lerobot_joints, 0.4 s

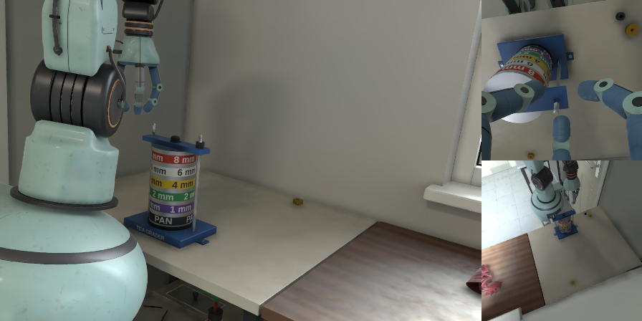R joints -26 -21 137 -6 55 -17, 215 97 1025, 1 -1 -100, 70 71 0, 36, tips 0 -26 146, 22 13 147, -23 13 146. Torso joints 227. Base. Camera -576 -576 1168, 87 44 -23, 47 -88 10
{"j1.pos": -25.7, "j2.pos": -20.5, "j3.pos": 136.7, "j4.pos": -6.3, "j5.pos": 54.9, "j6.pos": -16.7, "grip.pos": 25, "thumb_x.pos": 0.0, "thumb_y.pos": -26.5, "thumb_z.pos": 146.4, "index_x.pos": 22.0, "index_y.pos": 12.9, "index_z.pos": 146.5, "middle_x.pos": -22.8, "middle_y.pos": 12.9, "middle_z.pos": 146.3, "t1.pos": 226.8, "forward.pos": 0.0, "left.pos": 0.0, "turn_left.pos": 0.0}

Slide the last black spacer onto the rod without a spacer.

{"j1.pos": -42.7, "j2.pos": -10.1, "j3.pos": 135.8, "j4.pos": -9.4, "j5.pos": 47.3, "j6.pos": 7.8, "grip.pos": 26, "thumb_x.pos": 0.0, "thumb_y.pos": -26.6, "thumb_z.pos": 146.3, "index_x.pos": 22.3, "index_y.pos": 13.2, "index_z.pos": 146.6, "middle_x.pos": -22.9, "middle_y.pos": 13.0, "middle_z.pos": 146.3, "t1.pos": 226.8, "forward.pos": -0.1, "left.pos": 0.0, "turn_left.pos": 0.0}
